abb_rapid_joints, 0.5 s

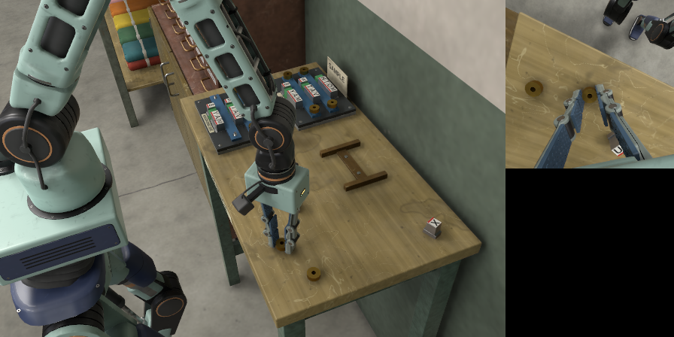R joints 19 30 -5 128 8 22 -70, 371 -147 886, 0 1 -100, -64 77 1, 23. Torso joints 408. Base. Camera 182 -706 1622, 19 71 -68, 94 -34 -9
MoveAbsJ [19.2,30.1,-5.0,128.1,7.6,22.3,-70.4], vmax, fine, tool0;
g_MoveTo 23.3;
Set_torso [408.1];
Set_base [0.0,0.0,0.0];

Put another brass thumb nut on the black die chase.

MoveAbsJ [14.6,22.3,-6.6,128.8,5.1,29.7,-72.4], vmax, fine, tool0;
g_MoveTo 14.9;
Set_base [-0.2,0.1,0.0];
